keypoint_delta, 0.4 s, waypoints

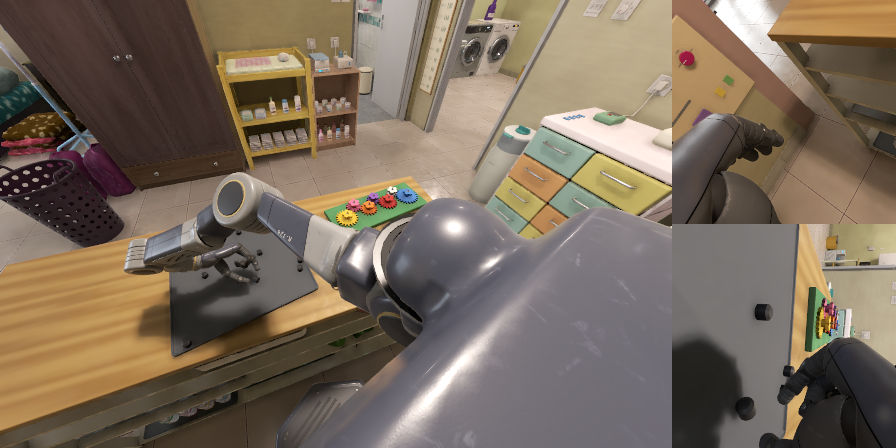R -241 567 323, 65 71 -28, 40 0 92, 16, tips 15 25 124, 15 69 125, 6 43 74, -10 40 66, -21 39 60. L -493 546 -197, 0 100 0, 98 0 -18, 96, tips 15 12 123, 21 -106 124, 4 -106 125, -13 -107 122, -28 -104 102. Base. Head -50 48. Camera 1421, 0 74 67, 100 0 0

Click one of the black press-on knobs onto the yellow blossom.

R504532501501501504497501496t500500499i500500500m499500500r501500500l500500500 L500500500500500500500500500 B500500500
